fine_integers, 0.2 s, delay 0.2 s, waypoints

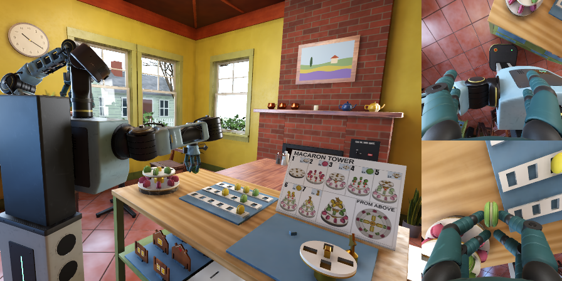R 547 -189 124, 0 0 -100, -63 -78 0, 18, tips 19 -18 131, 19 17 131, -19 10 129, -19 -9 128. L 179 181 453, 0 0 -100, 0 -100 0, 112, tips 19 66 131, 19 -66 131, -19 -66 131, -19 66 131. Base. Camera -514 -678 451, 93 34 -14, 35 -94 3
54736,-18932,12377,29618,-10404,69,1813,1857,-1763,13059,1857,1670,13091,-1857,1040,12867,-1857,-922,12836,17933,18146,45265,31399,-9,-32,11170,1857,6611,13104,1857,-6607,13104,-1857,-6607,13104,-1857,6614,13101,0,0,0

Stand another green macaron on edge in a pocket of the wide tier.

53979,-5352,17377,24797,-19232,-62,318,1857,-1273,12865,1857,925,12761,-1857,989,12802,-1857,-883,12782,17962,18203,45249,31414,10,-19,11170,1857,6611,13104,1857,-6607,13104,-1857,-6607,13105,-1857,6615,13101,49,56,2
